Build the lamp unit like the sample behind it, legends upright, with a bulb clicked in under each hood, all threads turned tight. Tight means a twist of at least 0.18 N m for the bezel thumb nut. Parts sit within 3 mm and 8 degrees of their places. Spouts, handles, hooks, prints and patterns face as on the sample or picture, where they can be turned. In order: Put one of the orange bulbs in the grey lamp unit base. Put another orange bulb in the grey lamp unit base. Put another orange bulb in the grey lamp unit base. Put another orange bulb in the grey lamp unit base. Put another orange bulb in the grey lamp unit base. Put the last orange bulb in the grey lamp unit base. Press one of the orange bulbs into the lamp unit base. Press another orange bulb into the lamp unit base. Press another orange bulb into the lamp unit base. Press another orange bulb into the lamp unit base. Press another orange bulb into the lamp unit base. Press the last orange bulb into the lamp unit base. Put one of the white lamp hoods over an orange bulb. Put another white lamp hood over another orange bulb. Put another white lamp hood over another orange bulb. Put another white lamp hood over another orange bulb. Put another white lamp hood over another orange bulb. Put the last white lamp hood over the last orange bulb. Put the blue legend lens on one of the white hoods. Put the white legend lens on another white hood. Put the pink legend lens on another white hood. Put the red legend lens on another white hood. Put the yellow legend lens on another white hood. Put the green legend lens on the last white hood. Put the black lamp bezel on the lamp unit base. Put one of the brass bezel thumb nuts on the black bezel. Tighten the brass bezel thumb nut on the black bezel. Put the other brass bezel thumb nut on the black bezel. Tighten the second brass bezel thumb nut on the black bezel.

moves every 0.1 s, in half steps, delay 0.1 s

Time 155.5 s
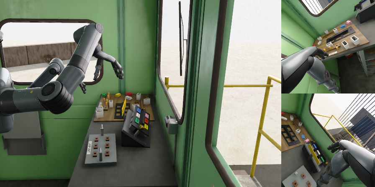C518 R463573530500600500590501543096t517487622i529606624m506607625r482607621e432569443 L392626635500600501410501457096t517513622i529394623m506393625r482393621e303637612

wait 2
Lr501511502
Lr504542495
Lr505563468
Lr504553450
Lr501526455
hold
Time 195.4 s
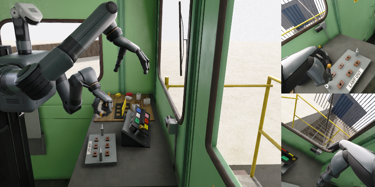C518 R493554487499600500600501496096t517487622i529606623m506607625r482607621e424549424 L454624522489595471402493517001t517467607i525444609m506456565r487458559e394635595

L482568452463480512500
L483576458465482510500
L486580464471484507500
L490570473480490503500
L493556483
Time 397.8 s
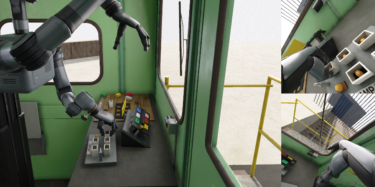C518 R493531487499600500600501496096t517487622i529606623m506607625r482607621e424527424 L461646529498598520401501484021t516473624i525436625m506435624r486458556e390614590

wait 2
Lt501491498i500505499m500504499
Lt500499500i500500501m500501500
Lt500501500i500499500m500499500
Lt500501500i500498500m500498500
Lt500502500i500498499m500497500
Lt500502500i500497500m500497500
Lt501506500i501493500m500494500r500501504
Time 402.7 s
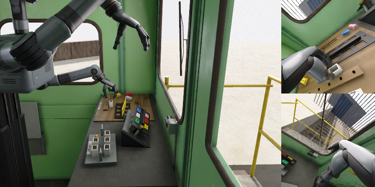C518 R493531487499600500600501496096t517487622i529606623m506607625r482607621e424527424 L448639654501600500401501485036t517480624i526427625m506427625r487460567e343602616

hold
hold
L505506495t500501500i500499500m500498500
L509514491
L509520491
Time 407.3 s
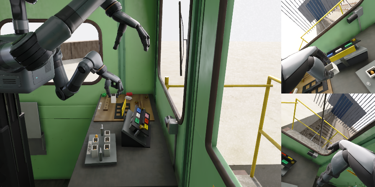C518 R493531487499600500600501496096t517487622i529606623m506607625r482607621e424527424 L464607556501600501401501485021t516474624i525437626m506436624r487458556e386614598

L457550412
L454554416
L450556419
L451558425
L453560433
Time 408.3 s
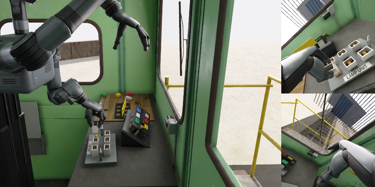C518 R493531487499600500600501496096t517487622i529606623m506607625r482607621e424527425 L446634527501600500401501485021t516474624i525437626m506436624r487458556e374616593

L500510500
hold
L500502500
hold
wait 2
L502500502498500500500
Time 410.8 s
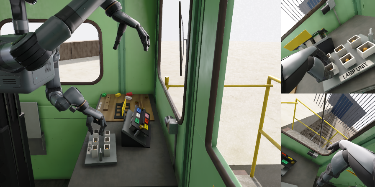C518 R493531487499600500600501496096t517487622i529606623m506607625r482607621e424527425 L447644527501600497402501482021t516474624i525437625m506436624r486457556e371615596

L500508500
L500508500
L500510500
hold
hold
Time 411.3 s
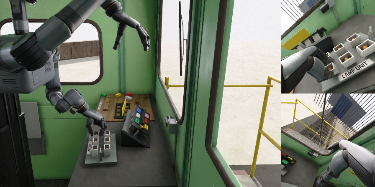C518 R493531487499600500600501496096t517487622i529606623m506607625r482607621e424527425 L447646527501600497402501482021t516474624i525437625m506436624r486457556e371615596

L500500500
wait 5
Lt502489498i499507498m500503499
Lt500498500i500501500m500501500
Lt500501500i500499500m500499500
Lt500501500i500498500m500498500
Lt500502500i500498500m500498500
Lt500502500i500498500m500497500
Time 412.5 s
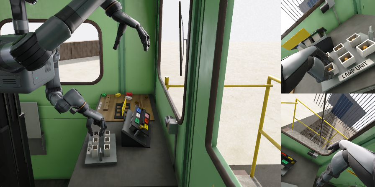C518 R493531487499600500600501496096t517487622i529606623m506607625r482607621e424527425 L447646527501600497402501482025t516476624i525435626m506434624r486457556e371615596

Lt500507499i501491499m500493500r500501503
Lt501505500r500501505
L500500502t501502500m500493500r500501505
Li500498500m500494501r500501505
L502494502t500498500m500495500r500501505
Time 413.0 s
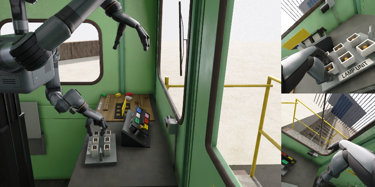C518 R493531487499600500600501496096t517487622i529606623m506607625r482607621e424527425 L447646527501600497402501482037t517481624i526426625m506427624r487458562e371615596

L500476500r500501504
L503456506r500501503
L510436515500502500500m500501501
L517424530500504500500m500503500
L526422548500508500500m500503500
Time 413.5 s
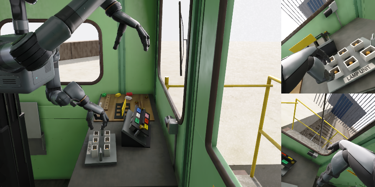C518 R493531487499600500600501496096t517487622i529606623m506607625r482607621e424527425 L449635529502600497401501483037t517480624i526427625m506424625r487460566e372615595

L535426563500510500500e528496524
L539428569500510500500
L540430571502512500500
L540434573502512502500
L542438574502512502500
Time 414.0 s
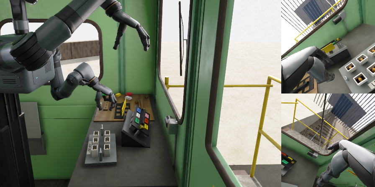C518 R493531487499600500600501496096t517487622i529606623m506607625r482607621e424527424 L458616546501600497400501493036t517480624i526427625m506426624r487460566e378615600

L543444578502510500500
L546454584502510500500
L549466587500512500500
L551484589500512500500
L551502591502510498500
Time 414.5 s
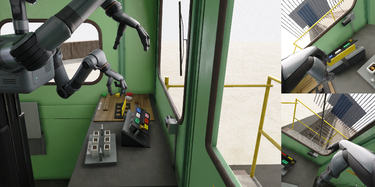C518 R493531487499600500600500496096t517487622i529606623m506607625r482607621e424527424 L472603571500600497400500505036t517480624i526427625m506426624r487460566e387612606

L549518589502510498500
L546536586502510500500
L546550582502510500500
L543562576502512500500
L540568571500512500500
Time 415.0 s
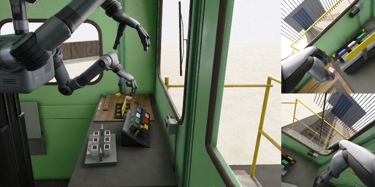C518 R493531487499600500600501496096t517487622i529606623m506607625r482607621e424527424 L485613593499600499401500515036t517480624i526427625m506426624r487460566e386610614

L537572569500510498500
L535576565502510498500
L535578563502510500500
L534576559502510500500
L531568556502508498500
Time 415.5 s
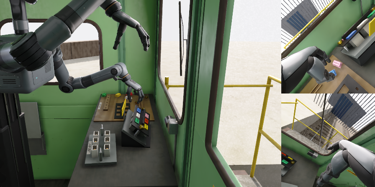C518 R493531487500600500600500496096t517487622i529606623m506607625r482607621e424527424 L495633611499600499403499525036t517480624i526427625m506426624r487460566e386607619

L526560546502506498500
L520544535
L512528522500502500500
L506512509
hold
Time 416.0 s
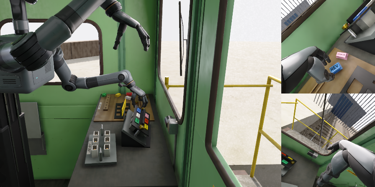C518 R493531487499600500600501496096t517487622i529606623m506607625r482607621e424527424 L499644619499600500404500528036t517480624i526427625m506426624r487460566e389606621

hold
L501506492
L502512486
L502518486502500498500
L500522488
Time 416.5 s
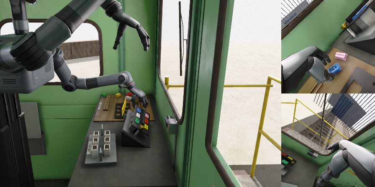C518 R493531487499600500600501496096t517487622i529606623m506607625r482607621e424527425 L500645617500600500404500528036t517480624i526427625m506426624r487460566e389606620

L499524494
L500522498
L500520500
L500514500
hold
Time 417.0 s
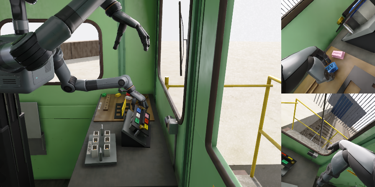C518 R493531487499600500600501496096t517487622i529606623m506607625r482607621e424527425 L500651616501600501404501528036t517480624i526427625m506426624r487460566e389607618

L500502500
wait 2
Lt500497500i500503500m500503500
Lt500495500i499506500m500505500
hold
Lt500496500i499506500m500505500
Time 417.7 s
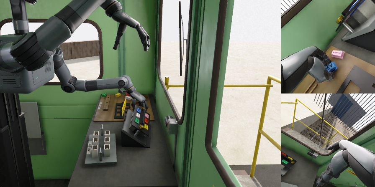C518 R493531487499600500600501496096t517487622i529606623m506607625r482607621e424527425 L500652616501600501404501528028t517476624i525431625m506431624r487460566e389607618

Lt500496500i499506500m500505500
Lt500496500i499506500m500505500
Lt500496500i499506500m500505500
Lt500501500i499507500m500505500
Li500501499m500505500
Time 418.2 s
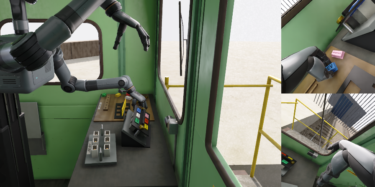C518 R493531487499600500600501496096t517487622i529606623m506607625r482607621e424527425 L500652616501600501404501528019t517473624i525437626m506436625r487460566e389607618

Lt500494498i500504498m500501499
Lt501485497i500504498m500502499r500499498
Lt502480495i499508498m500504497r500500497
L498498498m500506497
L497482496i499510497m500508496r500500497
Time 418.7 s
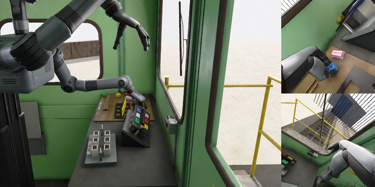C518 R493531487499600500600501496096t517487622i529606623m506607625r482607621e424527425 L500652616501600501404501528017t517471623i525438625m506437625r487460564e389607618

L498462490r500500497
L496438478500498500500m500508497
L491424467r500500497
L487414458500496500500
L486408450500492500500
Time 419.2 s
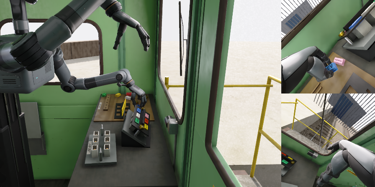C518 R493531487499600500600501496096t517487622i529606623m506607625r482607621e424527425 L498635610501600501404501526017t517471624i525438625m506437625r487460560e388607618

L485406444500492500500r500499498
L485410442500492502500
L484416438500492502500
L483420432500490500500r500499498
L480428424500490500500
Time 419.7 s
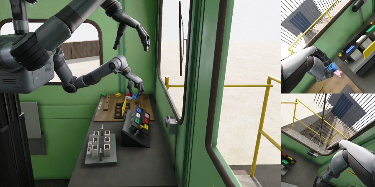C518 R493531487499600500600501496096t517487622i529606623m506607625r482607621e424527425 L493612593501600501402501518017t517471624i525438625m506437625r487458558e394607615

L476436417498492502500
L473450409498492502500
L472466403500492500500
L474482399500492500500
L471492397500492500500
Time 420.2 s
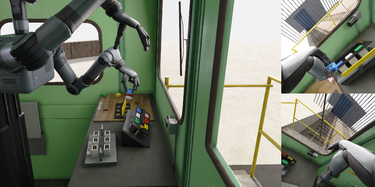C518 R493531487499600500600501496096t517487622i529606623m506607625r482607621e424527425 L487600571501600500401501511017t517471624i525438625m506437625r486458556e400608609

L471498397500490500500
L471500395500490502500
L471498395498492502500
L471500395498492500500e532490462
L471504395500492500500e543482479
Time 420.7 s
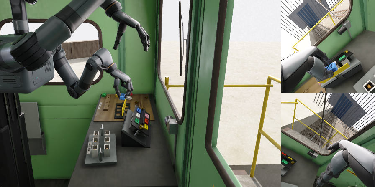C518 R493531487499600500600501496096t517487622i529606623m506607625r482607621e424527425 L478600540500600500400500501017t517471624i525438625m506437625r486458556e408608594

L472510399500492500500e552474485
L472524403498492500500e546476482
L473542409500492500500e540476481
L476558415500492500500e534478484
L479568422498490500500e516488475
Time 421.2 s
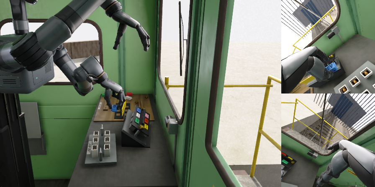C518 R493531487499600500600501496096t517487622i529606623m506607625r482607621e424527425 L472607517501600501400501494017t517471624i525438625m506437625r486458556e418603590

L480576428498490500500e496502464
L479578432498492500500e487508458
L482576438498494500500
L483570444
L488558461500498500500
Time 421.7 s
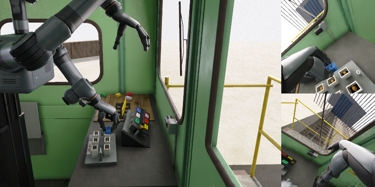C518 R493531487499600500600501496096t517487622i529606623m506607625r482607621e424527425 L466629497500600500401500487017t517471624i525438625m506437625r486458556e417603578

L493546479
L496532490
L500518498
L500510500
L500508500
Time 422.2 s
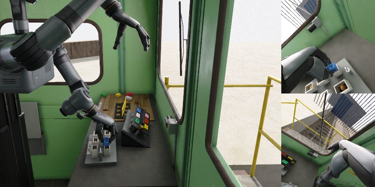C518 R493531487499600500600501496096t517487622i529606623m506607625r482607621e424527424 L465637494500600501401500486017t517471624i525438625m506437625r486458556e415604576

L500504500
hold
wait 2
L500500500498500498500
L500504500495498497500
L500506502497498496500
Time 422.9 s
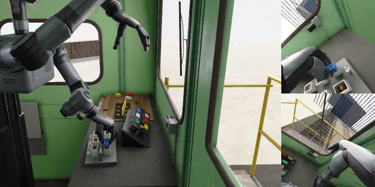C518 R493531487499600500600501496096t517487622i529606623m506607625r482607621e424527424 L465637494501600500401501486017t517471624i525438625m506437625r486458556e415604577

L502504502497498496500
L502506500
L500508500
L500510500
L500510500
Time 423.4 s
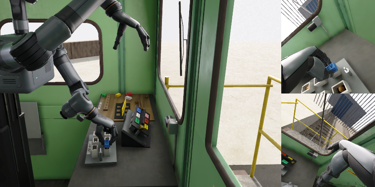C518 R493531487499600500600501496096t517487622i529606623m506607625r482607621e424527424 L466639494503600498401502485017t517471624i525438625m506437625r486458556e414604578

L500510500
L500508500
L498510500
L498510500
hold
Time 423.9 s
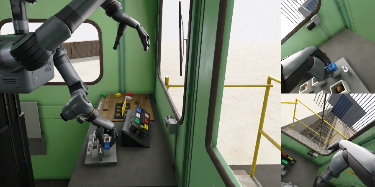C518 R493531487499600500600501496096t517487622i529606623m506607625r482607621e424527424 L466642494503600498401503485017t517471624i525438625m506437625r486458556e414605578

L500500500
hold
L500500500
hold
hold
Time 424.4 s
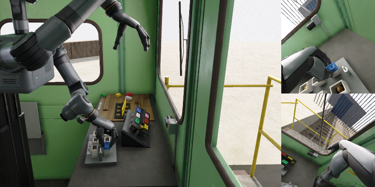C518 R493531487499600500600501496096t517487622i529606623m506607625r482607621e424527424 L466642494503600498401503485017t517471624i525438625m506437625r486458556e414605578

hold
Lt501491498i500506498m500505498
Lt500499500i500501500m500501500
Lt500501500i500499500m500499500
Lt500501500i500498500m500498500
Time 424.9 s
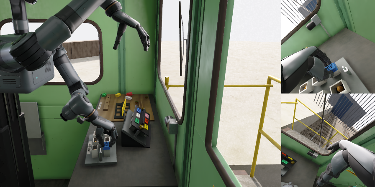C518 R493531487499600500600501496096t517487622i529606623m506607625r482607621e424527424 L466642494503600498401502485019t516473624i525438625m506437625r486458556e414605578

Lt500502500i500498500m500497500
Lt500502500i500497500m500497500
Lt500507500i501491500m500493500r500501503
Lt500504500i501492500r500502506
Lr500502508
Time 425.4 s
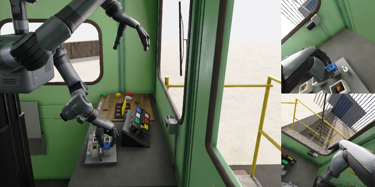C518 R493531487499600500600501496096t517487622i529606623m506607625r482607621e424527424 L466642494503600498401502485032t516478624i526429625m506430625r487459559e414605578

Li500499500
Lr500500504
Lr500500503
L500490502
L499472506
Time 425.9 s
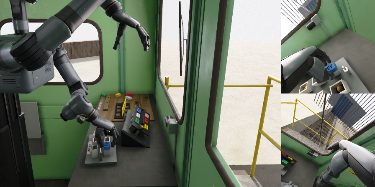C518 R493531487499600500600501496096t517487622i529606623m506607625r482607621e424527424 L466642494503600498401502485033t516478624i526428625m506428625r487460566e414605578

L501452518
L502436536500498500500
L503426554500496500500
L503420568500492500500e508498535
L504418574502490500500e509496533
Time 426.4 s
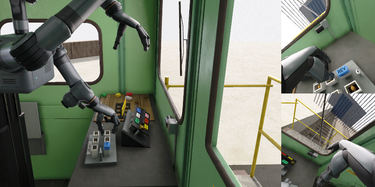C518 R493531487499600500600501496096t517487622i529606623m506607625r482607621e424527424 L466624505503600497402503482033t516478624i526428625m506428625r487460567e415605584

L504418576502488500500e506494527
L504422576500486502500e495502519
L504432576500486502500e441532473
L503446585502488500500e406546444
L502466599502486502500e418534471
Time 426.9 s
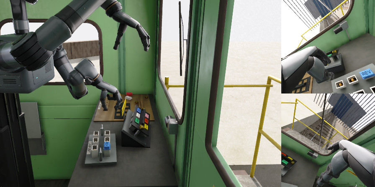C518 R493531487499600500600501496096t517487622i529606623m506607625r482607621e424527424 L468606524503600497404502472033t516478624i526428625m506428625r487460567e411607586

L503482609502486502500e449520510
L506494612502486500500
L508500614502486500500
L508502614502486500500
L506504611502484500500
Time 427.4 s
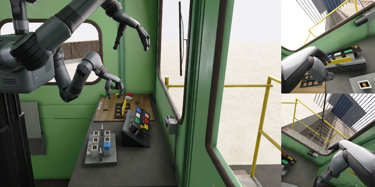C518 R493531487499600500600501496096t517487622i529606623m506607625r482607621e424527424 L469603556503600498409502459033t516478624i526428625m506428625r487460567e394613591

L503512607502486502500
L503520607502486502500
L505528607500486500500
L507532608500486500500
L505534607502486500500
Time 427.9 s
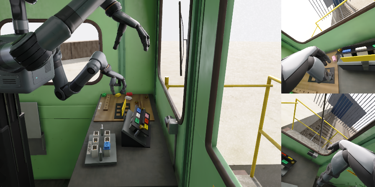C518 R493531487499600500600501496096t517487622i529606623m506607625r482607621e424527424 L471608585502600499415501447033t516478624i526428625m506428625r487460567e383614601

L505534605502486500500
L505536605502486500500
L505536605500486500500
L505536605500486500500
L505534605502486500500
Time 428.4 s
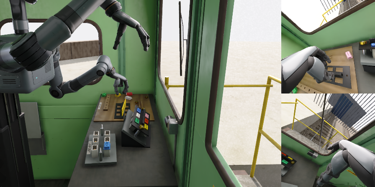C518 R493531487499600500600501496096t517487622i529606623m506607625r482607621e424527424 L472617610501600499421500438033t516478624i526428625m506428625r487460567e375613607

L503536605502486500500
L505536605500486500500
L505534605500486500500
L505534605502486500500e502490528
L505536605502486500500
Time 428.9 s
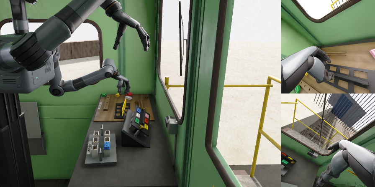C518 R493531487499600500600501496096t517487622i529606623m506607625r482607621e424527424 L473627642501600499431500428033t516478624i526428625m506428625r487460567e372611613

L505536605502486500500
L505534605502486500500
L507534604500486500500
L507536604500488500500
L506534602502488500500
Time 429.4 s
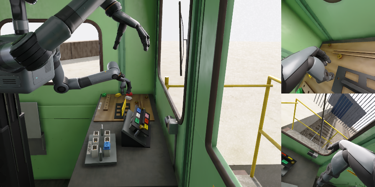C518 R493531487500600500600500496096t517487622i529606623m506607625r482607621e424527424 L475636667500600499440499420033t516478624i526428625m506428625r487460567e376609618

L505532594502490500500
L505528584502494500500e523478531
L502522564
L501512542
L503506518
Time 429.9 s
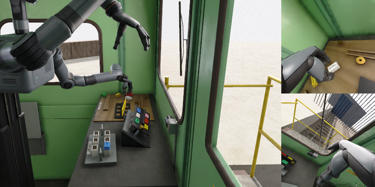C518 R493531487499600500600501496096t517487622i529606623m506607625r482607621e424527424 L476643690500600499444500417033t516478624i526428625m506428625r487460567e382604626

L503500504
hold
L500500498500498500500
hold
hold
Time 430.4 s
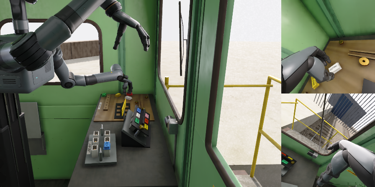C518 R493531487499600500600501496096t517487622i529606623m506607625r482607621e424527424 L476643691500600500445500416033t516478624i526428625m506428625r487460567e383603627

L506506501t500501500i500499500m500499500
L511512502
L511518502502500500500
L506522501
L504524499
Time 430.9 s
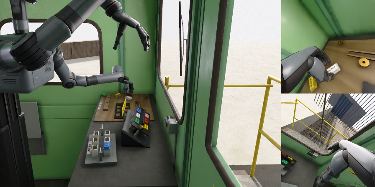C518 R493531487499600500600501496096t517487622i529606623m506607625r482607621e424527424 L478647691500600501445501416035t516479624i526427625m506427625r487460567e385603626

L500522500
L500518500
L500512500
L500506498
hold
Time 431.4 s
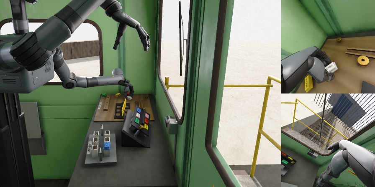C518 R493531487499600500600501496096t517487622i529606623m506607625r482607621e424527424 L478651691500600501445501416035t516479624i526427625m506427625r487460567e386603625

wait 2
Lt501494500i499508500m500505500
hold
Lt500494500i499508499m500505500
Lt500495500i499508499m500506500
Lt500496500i499507500m500505500
